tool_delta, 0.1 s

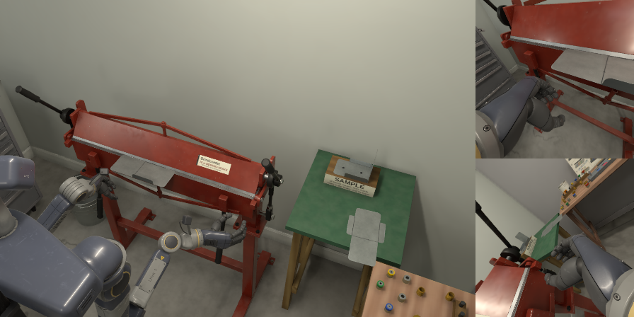R -3 1127 872, 55 13 83, 82 12 -56, 40, tips 15 19 124, 21 74 125, 4 74 125, -13 75 122, -27 77 110. L -465 1183 1047, 45 87 19, 41 -2 -91, 40, tips 15 -19 124, 21 -74 125, 4 -75 125, -13 -75 121, -27 -77 109. Base. Camera 1945, 0 69 72, 100 0 0

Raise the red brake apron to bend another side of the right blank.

R450489504502486498499t500500500i499500500r500500500l500500500 L471477517506505486501t500500500i500500500m501500500r500500500l500500500 B500500500
